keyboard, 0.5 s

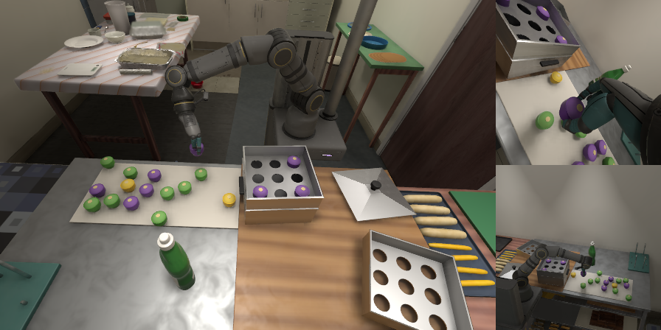R -148 512 558, -1 100 0, 34 0 -94, 27, tips 13 13 104, 13 66 105, 5 38 54. Base. Camera 1554, 3 73 68, 100 -4 0

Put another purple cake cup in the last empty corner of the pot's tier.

> d113 r26 s10 q17 x15
